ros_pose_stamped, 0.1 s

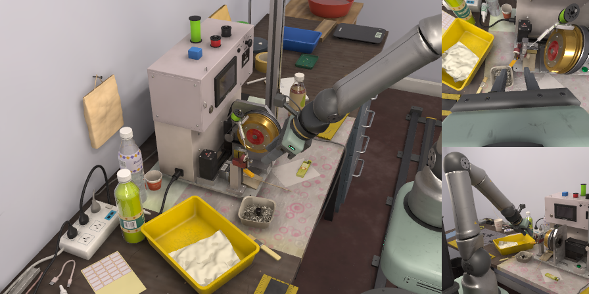R 461 106 187, 61 1 -79, 14 -99 10, 37. Camera 156 1010 923, 35 -72 -60, -90 -43 -2
pose: {position: {x: 0.4614, y: 0.1061, z: 0.1865}, orientation: {x: 0.943, y: 0.080, z: 0.322, w: 0.023}}
gripper: {position: 0.0367}

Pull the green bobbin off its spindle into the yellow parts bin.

pose: {position: {x: 0.4800, y: 0.0758, z: 0.2161}, orientation: {x: 0.934, y: 0.058, z: 0.352, w: 0.015}}
